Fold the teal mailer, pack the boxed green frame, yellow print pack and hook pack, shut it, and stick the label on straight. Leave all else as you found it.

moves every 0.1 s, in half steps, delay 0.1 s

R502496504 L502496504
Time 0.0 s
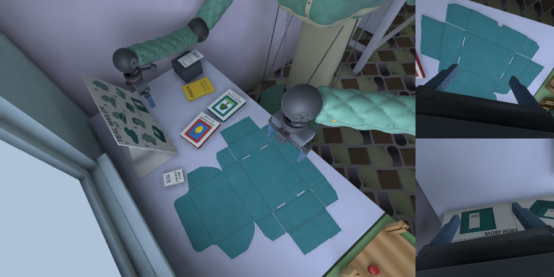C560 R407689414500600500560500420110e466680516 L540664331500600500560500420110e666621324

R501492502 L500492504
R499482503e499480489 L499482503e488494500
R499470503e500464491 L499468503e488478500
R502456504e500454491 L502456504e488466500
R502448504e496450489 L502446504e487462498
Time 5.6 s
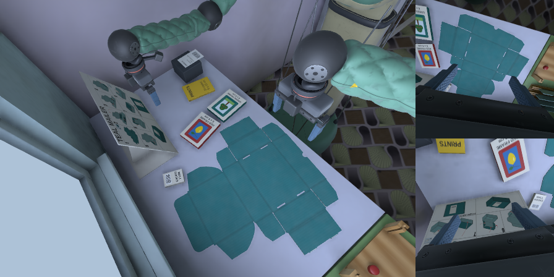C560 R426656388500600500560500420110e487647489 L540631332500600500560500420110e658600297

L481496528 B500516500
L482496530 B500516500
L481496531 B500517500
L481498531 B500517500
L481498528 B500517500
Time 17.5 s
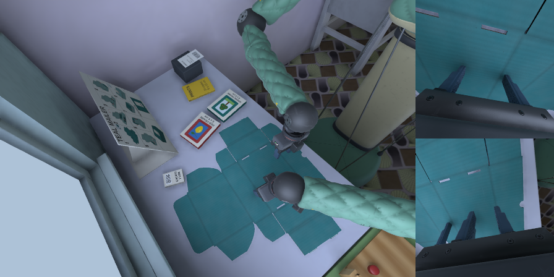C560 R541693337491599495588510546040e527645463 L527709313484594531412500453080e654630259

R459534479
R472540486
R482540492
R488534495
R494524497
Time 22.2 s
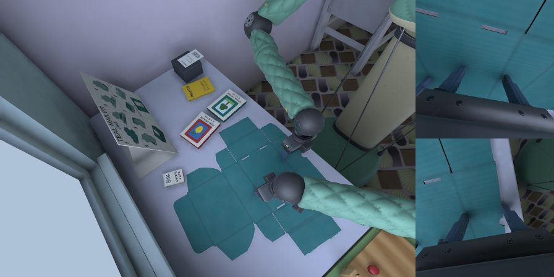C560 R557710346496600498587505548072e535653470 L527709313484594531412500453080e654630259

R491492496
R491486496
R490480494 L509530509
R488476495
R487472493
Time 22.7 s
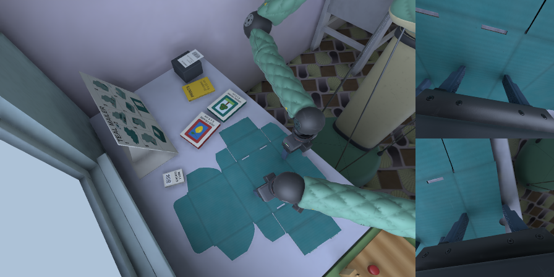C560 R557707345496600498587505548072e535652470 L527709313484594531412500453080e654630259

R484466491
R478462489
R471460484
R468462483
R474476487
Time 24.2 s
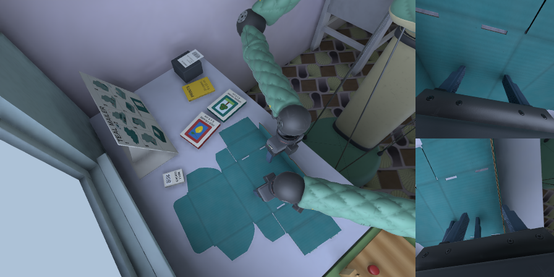C560 R534692333491599495587511548069e526644461 L527709313484594531412500453080e654630259

R462546480488502520500
R475552488490502519500
R479540491491500516500
R485538494
R486542496
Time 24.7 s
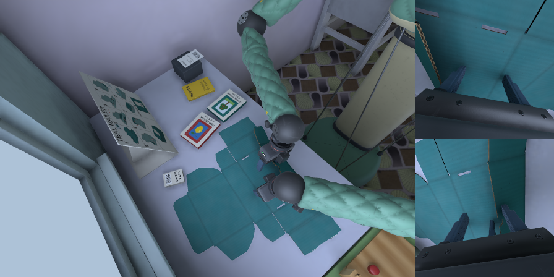C560 R530699330481598489585522547071e528646461 L527709313484594531412500453080e653630259

R489542497
hold
R496518502
R505496504
R518474513500500500500
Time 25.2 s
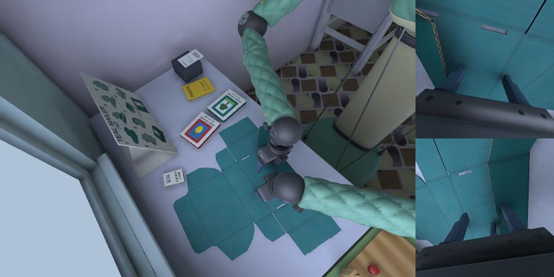C560 R529700330481598490585521547070e528646461 L527709313484594531412500453080e654630259

R532456521503500494480
R543442533503500494500
R555436550502500495500
R561458574504500491500
R560482593508500486500
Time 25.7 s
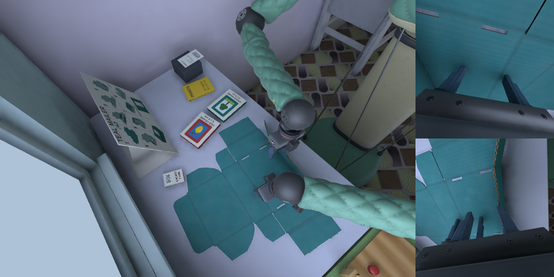C560 R542688342488599493587514548050e527644469 L527709313484594531412500453080e654630259

R557494599507500484500e505492571
R557498603507500484500
R549504605508500489500
R540518601507500492500
R525546582
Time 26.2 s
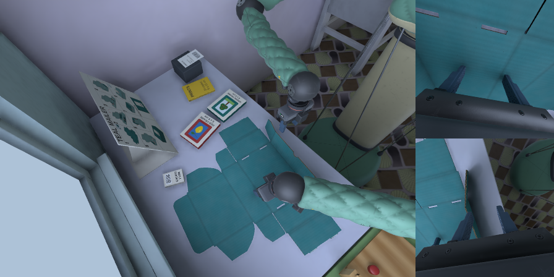C560 R555689369499600499588501548050e530642492 L527709313484594530412500453080e654630259

R511566553
R505546525
R503514505
hold
hold
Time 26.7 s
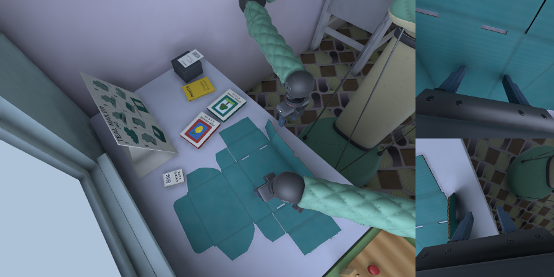C560 R556699376500600500588500548050e533642500 L527709313484594530412500453080e654630259

R483498507
R464498513
R449498512
R442498502
R440498487
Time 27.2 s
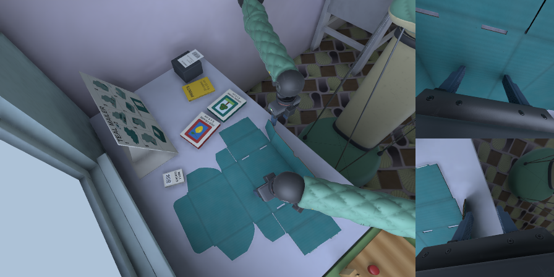C560 R546699378500600500588500548050e530638503 L527709313484594530412500453080e654630259

R442498473
R455498459
R468498447500500500511
R488498441
R506496440
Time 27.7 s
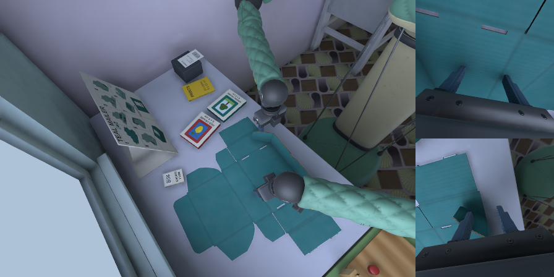C560 R534699366501600500588500548051e527639492 L527709313484594530412500453080e654630259

R519498444
R527498446498500501490
R528498451
R525498454500500500468
R522498465
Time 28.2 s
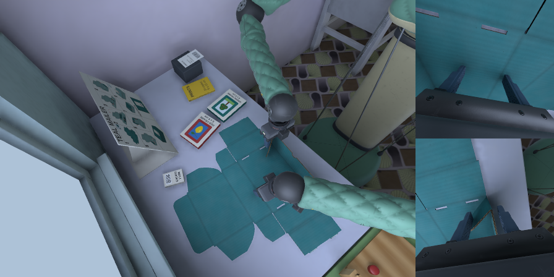C560 R540699352500600500588500548031e528645477 L527709313484594530412500453080e654630259

R521498472500500500482
R518498483
R514498492
hold
R501496502500500500524
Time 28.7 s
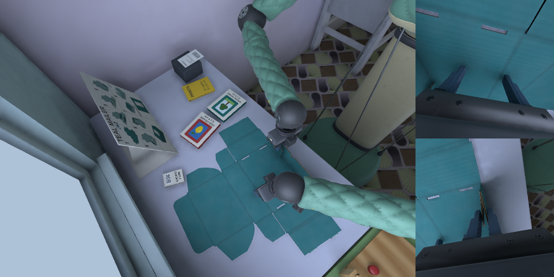C560 R544699348500600500588500548014e529647473 L527709313484594531412500453080e654630259

R493488504
R485478506500500500540
R480464509500500500534
R475454512500504500496
R451456515500526500500
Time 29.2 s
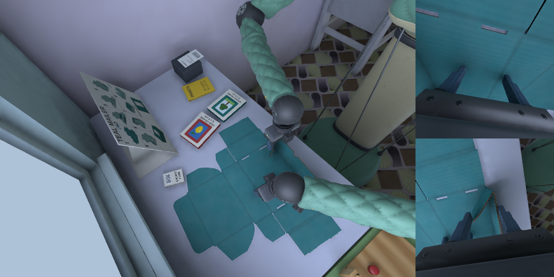C560 R540692350500600500588500547052e527643475 L527709313484594531412500453080e654630259

R428466519500548500500
R423484517500560500500
R428498510501562502500
R428504506501562502500
R432506505500560500500
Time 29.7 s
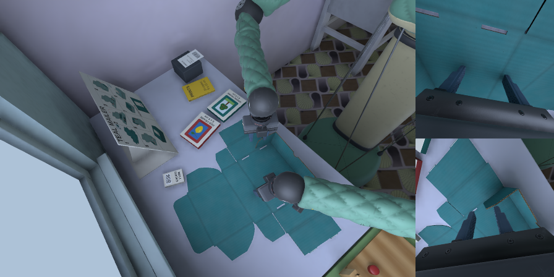C560 R519688353500600500600500495039e527643478 L527709313484594530412500453080e654630259

R432506505500562500500
R433508503498562501500
R436514501496562497500
R442520498495560496500
R446526493494560494500
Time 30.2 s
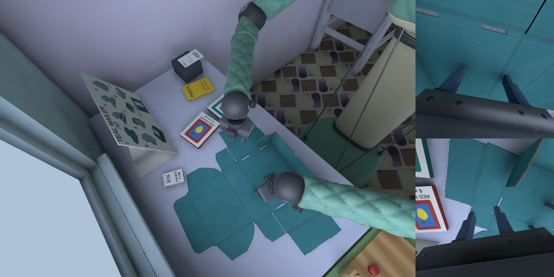C560 R499693353503600497576495435039e531648477 L527709313484594530412500453080e654630259

R450530491494558494500e516520475
R459536493494550494500e515520478
R468542492494540497500
R482544496497522499500
R495536498498508501500
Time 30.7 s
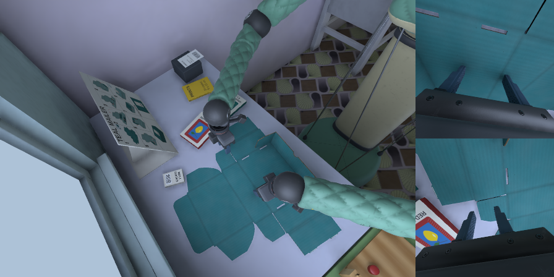C560 R490703351506599491548490413039e536654473 L527709313484594530412500453080e654630259

R502520499
hold
hold
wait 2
R503510501
R503520501
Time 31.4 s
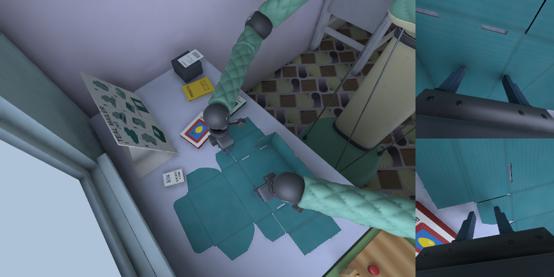C560 R490706351505599491548489413039e537655473 L527709313484594530412500453080e654630259

R504516498
R503508494
R507502487
R511500483
R510498485
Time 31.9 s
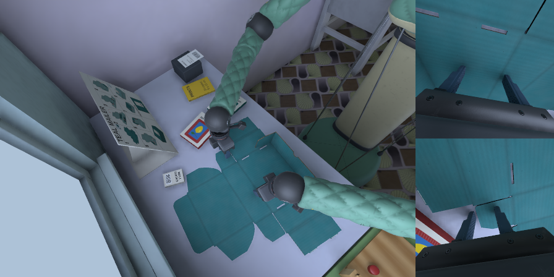C560 R491710350505599491548490413041e538656471 L527709313484594530412500453080e654630259

R508492489
R508484489
R508476489
R510468485
R512462480
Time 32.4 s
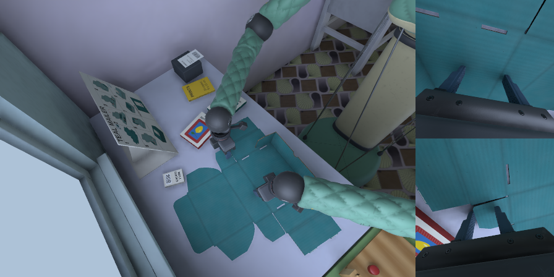C560 R491706349504600492548491413041e537655470 L527709313484594530412500453080e654630259

R517456472
R522454465
R528458455
R532466446
R535478440
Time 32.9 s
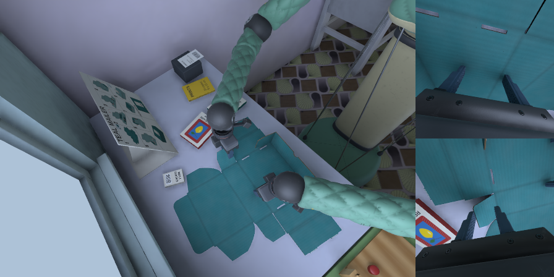C560 R495694342504600492548491412041e535653463 L527709313484594530412500453080e654630259

R536494437
R536510437
R533526440
R529542450e513510454
R523554460
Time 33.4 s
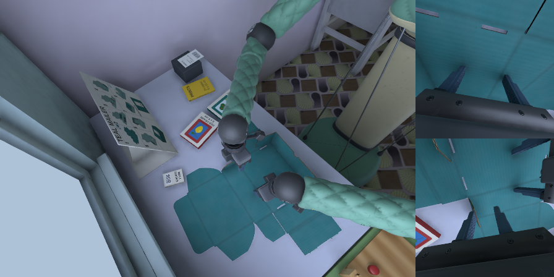C560 R504692326505600491548490413038e537655449 L527709313484594531412500453080e654630259

R517554472
R513540482
R509532491
R506522494 L507528508
R504514498 L504512507
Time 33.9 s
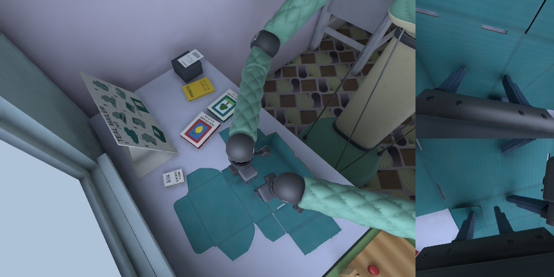C560 R507705320505599491548490413039e541658446 L527709313484594531412500453080e654630259

L503488501500498500500
R498482505 L519448489
R498458513 L543412479497498499470
R495444523 L573412478487500493500
R492442534501500502540 L591432487476500486500e524450461
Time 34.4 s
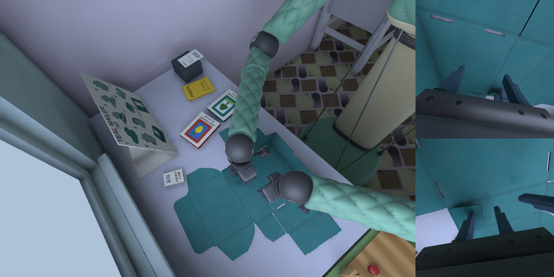C560 R507701321505599491548489413039e539657448 L533697310484595528412500452063e661624251

R494444551500500504540 L605452492467500482500e517450465
R509458561498500513540 L611466498464500481500
R529490564496502530540 L615478510472500483500
R547518556493502545528 L615488519483500489500
R559532545487502551500 L616496525
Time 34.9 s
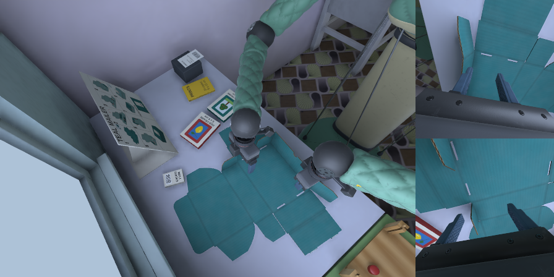C560 R510692335488599488548496413110e540658467 L562687310498600502412499452050e672614243

R562536534480502550500 L616502528
R549546523484500536500e539520554 L599520523e557504491
R528554514491500521500e526514527 L576538518
R503548501496500509500 L545552507
R486532492 L516556500
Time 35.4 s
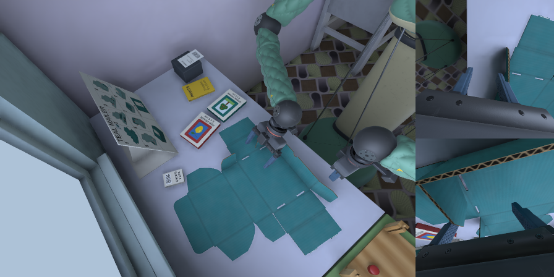C560 R522705343456587477548501412110e549663481 L589692316499600500412500452050e688616241

R482520492 L504534498499500498500
R488520495 L501510502
R496522497 L502498504
R501526502498500501500
R503528501
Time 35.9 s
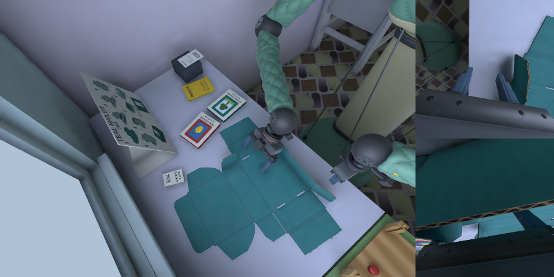C560 R518709340456587476548500413109e549663480 L590699315500600500412500452050e688618242

hold
hold
hold
hold
L501494502
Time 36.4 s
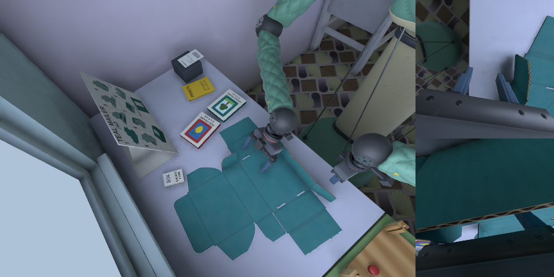C560 R518709340456587476548500413109e549663479 L589699315500600500412500452050e688618242

hold
hold
L500498500
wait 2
Le484480493
Le472460483
